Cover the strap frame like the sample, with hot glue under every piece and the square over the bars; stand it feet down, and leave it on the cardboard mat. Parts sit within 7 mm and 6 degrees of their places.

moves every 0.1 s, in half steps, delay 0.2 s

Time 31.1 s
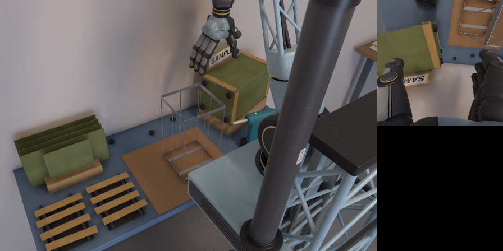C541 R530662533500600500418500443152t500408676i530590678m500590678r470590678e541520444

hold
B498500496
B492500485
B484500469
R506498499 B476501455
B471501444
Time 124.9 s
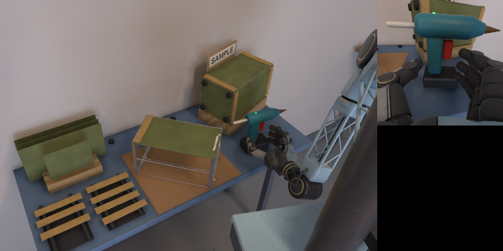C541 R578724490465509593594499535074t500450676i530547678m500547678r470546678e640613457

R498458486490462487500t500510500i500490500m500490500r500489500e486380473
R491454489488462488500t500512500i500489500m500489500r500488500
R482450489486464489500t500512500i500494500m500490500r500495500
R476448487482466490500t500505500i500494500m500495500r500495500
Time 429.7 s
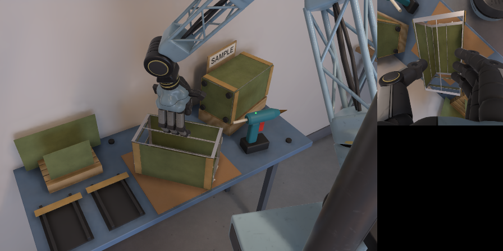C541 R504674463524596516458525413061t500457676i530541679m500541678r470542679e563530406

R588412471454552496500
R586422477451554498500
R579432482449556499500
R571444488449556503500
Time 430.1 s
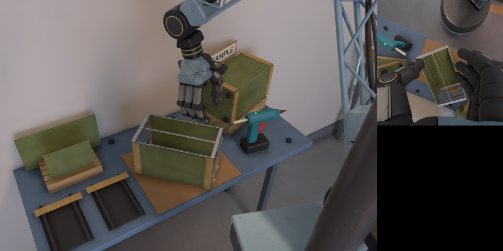C541 R523655455526594479430503428068t500453676i530544679m500544678r470544679e576526404

R565456493448554506500
R560472497449554508500
R554482502451556509500
R549494502452556511500
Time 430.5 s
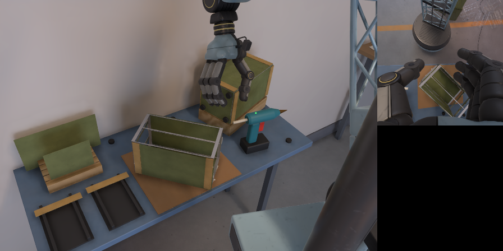C541 R535645452510582444410483459068t500453676i530544679m500545678r470544679e584528409

R546502505454558514500
R542514510455558516500
R538522511456558515500
R536532512459560516500
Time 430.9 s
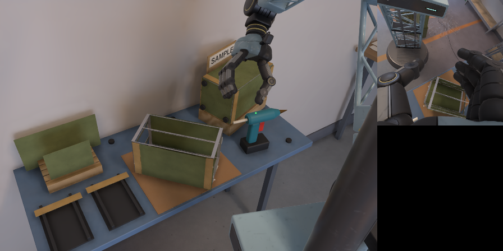C541 R545642452476558423405469506068t500453676i530544679m500545678r470544679e597534418

R533538514464562516500
R533548514465562516500
R531556515467562515500
R530564517469564514500
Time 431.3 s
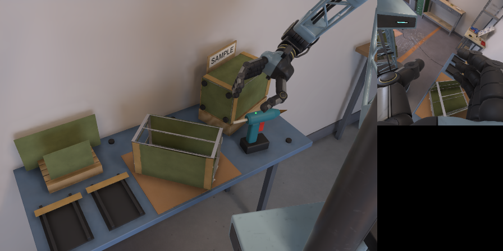C541 R552649456432527432427468560068t500453676i530544679m500545678r470544679e616545428

R531570519471566513500
R531578519474568512500
R529584520476568511500
R531590521479568507500
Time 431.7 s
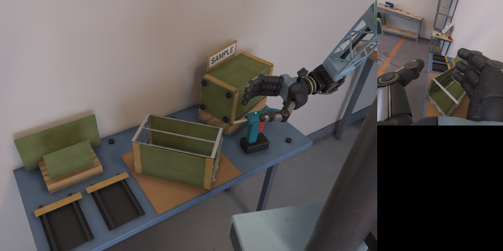C541 R558662461406506467466481592068t500453676i530544679m500545678r470545679e634556432

R534596522481570506500e579572510
R535600524482570504500
R535604524483570501500
R537604523486570498500
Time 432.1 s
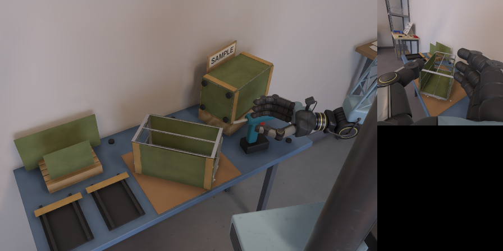C541 R564679466401498510511494599068t500453676i530544679m500545678r470545679e647568434

R538602525488570497500e564608511
R536596526490568493500
R534592526491566491500
R529578526495564489500
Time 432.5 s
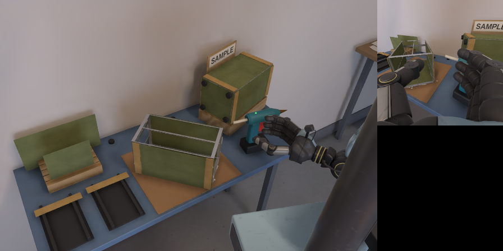C541 R573701473419500558558504581068t500453676i530544679m500545678r470545679e663590436

R519562529499564487500
R508542523500550489500
R502520510499526494500
hold
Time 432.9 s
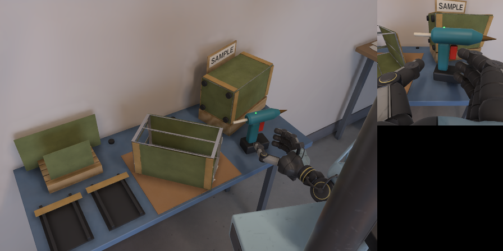C541 R580719480459508591591501542068t500453676i530544679m500545678r470545679e670620440

hold
hold
hold
hold
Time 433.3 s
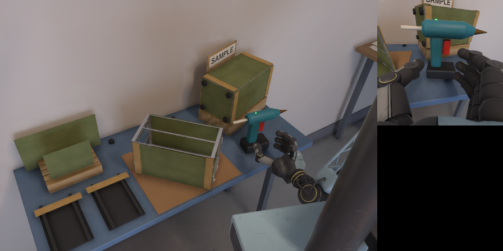C541 R581721481465508593594499535068t500453676i530544679m500545678r470545679e669622441

R496498500
hold
hold
hold
R489502529500502500500
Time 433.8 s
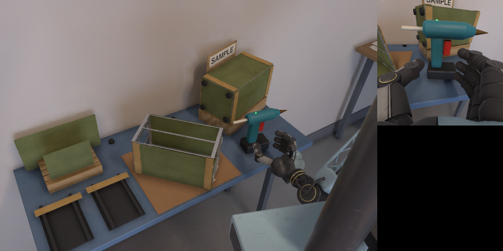C541 R580721481465508593594499535068t500453676i530544679m500545678r470545679e669622441

R480506557
R474508569
R474506564
R481504555
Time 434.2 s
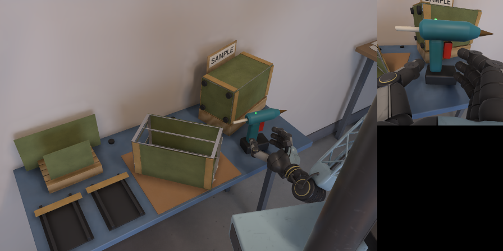C541 R577722491466508594594499535068t500453676i530544679m500545678r470545679e665621444

R484504542
R492502526
R495500513
Re502500499
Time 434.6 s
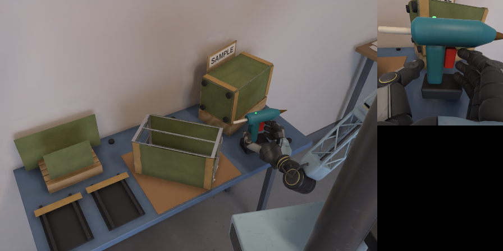C541 R573723500466508594594499535068t500453676i530544679m500545678r470545679e661621447

hold
R500500500
Rt500502500i500498500m500498500r500498500
Rt500505500i500495500m500495500r500494500
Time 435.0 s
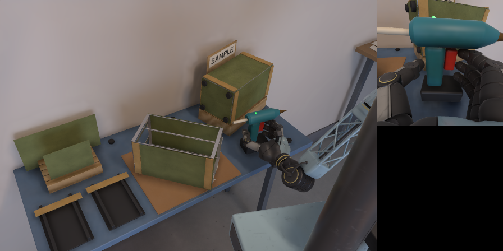C541 R573722501466508594594499534068t500453676i530544679m500545678r470545679e661621447

Ri500495500
Rt500505500i500494500m500495500r500494500
Rt500505500i500499500m500499500r500494500
Rt500501500r500494500
Rr500494500
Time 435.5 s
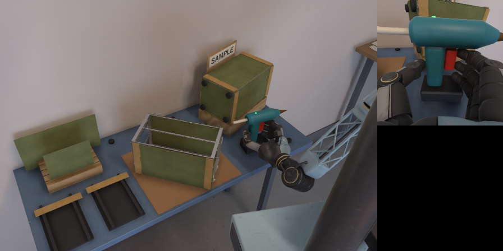C541 R573722501466508594594499534060t500457676i530540679m500541678r470538679e661621447

Rr500494500
Rr500494500
Rr500494500
Rr500494500
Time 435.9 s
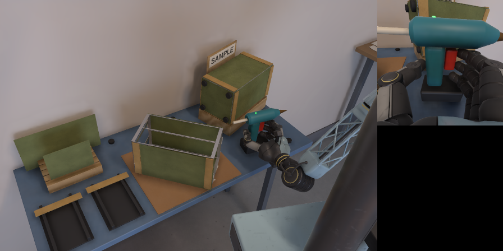C541 R573722501466508594594499534060t500458676i530541679m500541678r470531679e661621447

Rr500494500
Rr500494500
Rr500494500
Rr500494500
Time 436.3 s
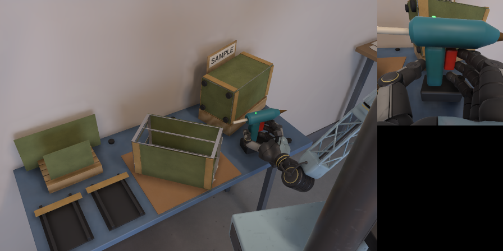C541 R573722501466508594594499534060t500458676i530541679m500541678r470525679e661621447

Rr500493500
Rr500493500
Rr500493500
Rt500503499i500498499m500499500r500498499
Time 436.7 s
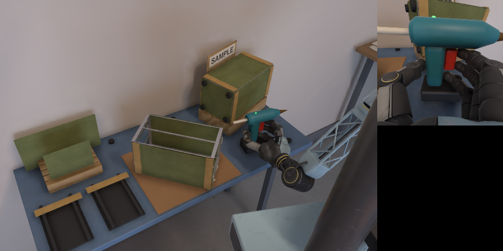C541 R573722501466508594594499534060t500458676i530541679m500541678r470518679e661621447

Rt500507499i500496499m500497500r500497498
Rt500511498i500494499m500495499r500496497
Rt500511498m500495499r500495497
Rt500511498i500494499m500495499r500494498
Rr500493498
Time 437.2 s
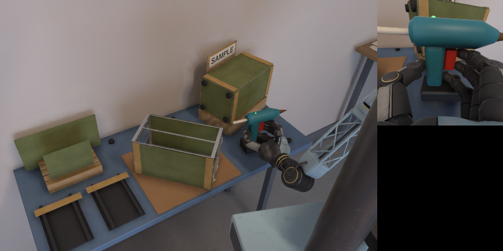C541 R573722501466508594594499534057t500459676i530540678m500540678r470516678e661621447

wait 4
R502500499
hold
hold
R500486500
R502470499501496502500
R504460494511478504500e474440505
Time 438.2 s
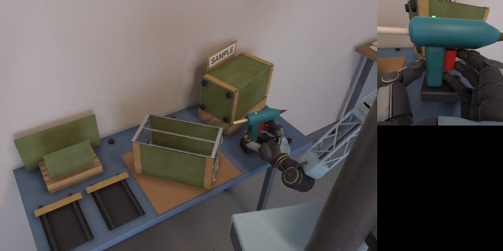C541 R573722501466509594594499534056t500459676i530539678m500539678r470516679e661621447

R508458483520456504500e437422522
R506456473520444504500e438418519
R508450459515440504500e469432499
R511444442508440503500e488430483
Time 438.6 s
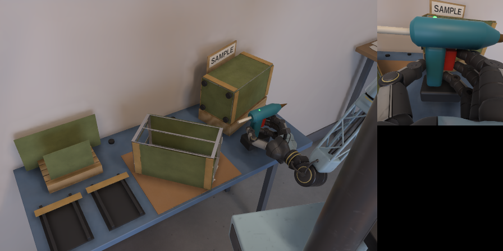C541 R574714498446500584584498554056t500460676i530539678m500539678r470516679e655610448

R508436430500438500500e492416473
R499424426490440498500e514400448
R495420426482442495500e526396431
R487412433473448494500e514390428
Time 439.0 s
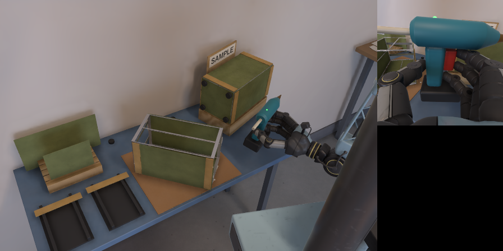C541 R574700483413498549549498587056t500460676i530539678m500539678r470516679e652587442

R474410448464452492500e494390433
R456412465456458491500e458396451
R442416484454466490500e421404472
R426420501450472492500
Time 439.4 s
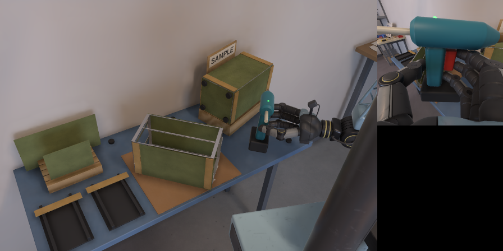C541 R569682471402510516517521596056t500460676i530539678m500539678r470516679e650564429

R412428514446478492500
R401436523444482492500
R389444531443488495500
R381456532446492496500e432498524
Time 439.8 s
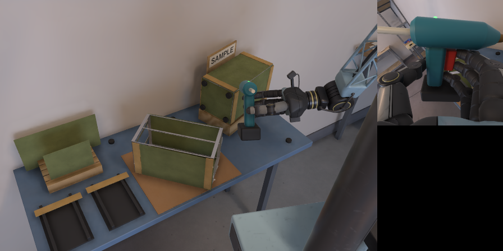C541 R550667472402519492504557582055t500460676i530539678m500539678r470517679e630550428

R375466530448496497500r500491496e443512530
R374476528449498499500e444520536
R373482525452502500500e440524538
R370490519454504501500
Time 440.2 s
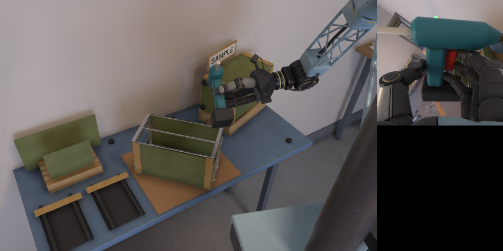C541 R527660478403517481503582558055t500461676i530539678m500539678r470517679e619550432

R370496513457506502500
R372504507457508502500
R371512501460512503500
R377518494464514503500
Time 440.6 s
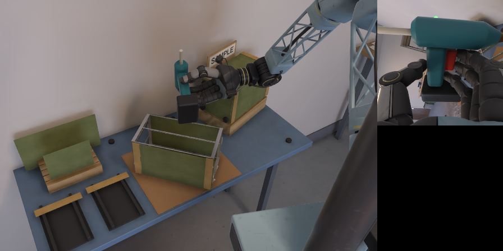C541 R495659481403508478503597523054t500461676i530539678m500539678r470518679e602559443

R389520488467516504500e451538529
R411524488473518503500
R435528488478520501500
R463522490485516500500
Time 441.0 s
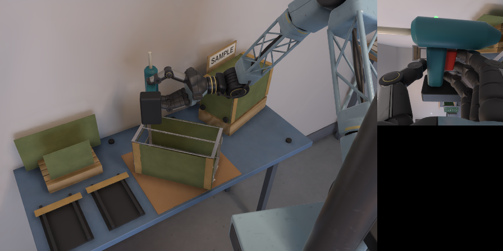C541 R471663480401501486502600498054t500462676i530539678m500539678r470518679e592567449

R489510494
hold
R504498500500502500500
hold
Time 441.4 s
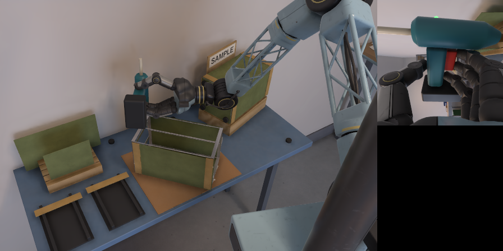C541 R466666479400501493501600492054t500462676i530539678m500539678r470518679e590570451

hold
R503506503t500514497i500491499m500492499r500486495
R505512502t500523493i500486497m500487497r500481492
R498510486t500525492i500485497m500486497r500480492
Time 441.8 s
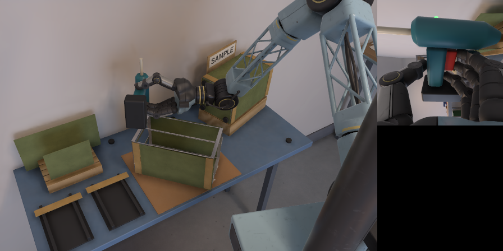C541 R466667479400501493501600492054t500462676i530539678m500539678r470518679e591570451

R490500467t500525492i500485497m500486497r500478491
R485496456m500489498r500476491
R485496456i500488498
R485498456i500489498r500475490
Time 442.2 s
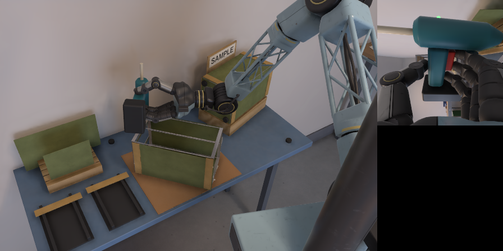C541 R465668474400501494501600492046t500465675i530535677m500534677r470519679e590571452

R486498460
R493498475
hold
hold
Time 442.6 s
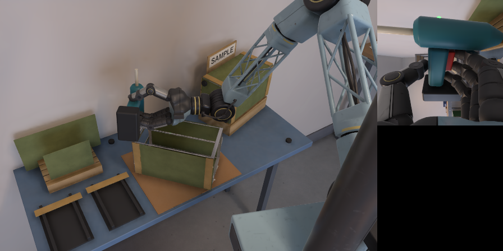C541 R461669466400501494501600492046t500465675i530535677m500534677r470519679e588570451

R499496498
Rt500521494i500490498m500492498r500480492
Rt500515496i500493499m500495499r500482493
R506494499t500512497i500495499m500496499r500484494
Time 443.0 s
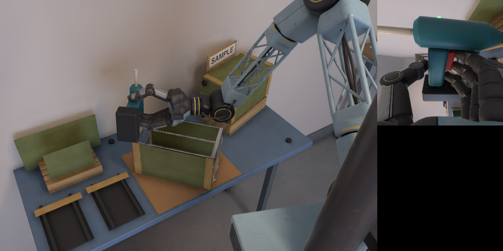C541 R461668466400501494501600492046t500465675i530535677m500534677r470519679e588569451

R532486492498496501500t500510499i500496500m500497500r500485495
R565480484498492501500t500508498e534472483
R595480477500490500500t500507498m500496499r500486495e544466476
R613484473500488500500t500507499i500494499r500487496
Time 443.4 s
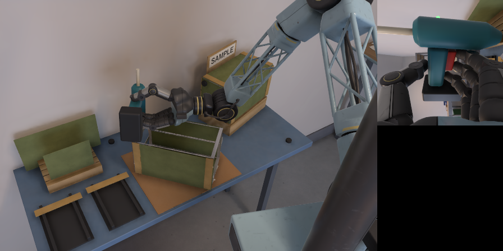C541 R468666464400500491501600491051t500463675i530538678m500538678r470519679e592566449

R626488467501488502500t500507499
R637492464499490503500i500494499m500495499
R641496463498488501500i500495499m500496499r500487495
R639502463500488500500t500507499
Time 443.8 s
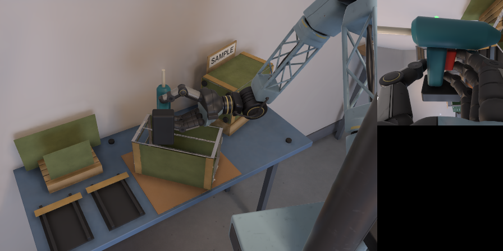C541 R494664457401500484502600492053t500462676i530538679m500538678r470517679e606559443

R630506468500488500500e555492480
R620508470499488503500e544498487
R600512474499488503500r500488496e541506493
R579512480498488501500
